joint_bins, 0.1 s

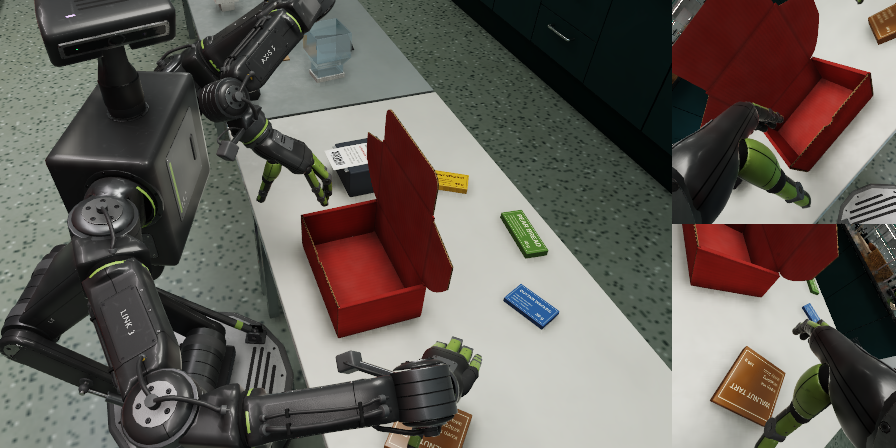R joints 82 62 -69 70 112 -79 -62, 536 -378 110, 7 -3 -100, 38 92 0, 96, tips 15 -34 109, 21 126 110, 4 127 111, -13 127 107, -30 122 87. L joints 124 10 -89 131 89 -93 121, 296 -22 181, 0 0 -100, -100 -2 0, 96, tips 15 12 123, 21 -106 124, 4 -106 125, -13 -107 122, -28 -104 102. Torso joints 312. Base. Camera 412 -792 866, -3 72 -70, 100 5 1

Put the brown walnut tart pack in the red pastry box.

121 128 126 127 129 135 123 255 128 128 129 128 128 128 128 127 129 128 128 128 128 128 128 127 140 124 134 129 125 130 255 128 128 128 128 128 128 128 128 128 128 128 128 128 128 128 129 128 128 128
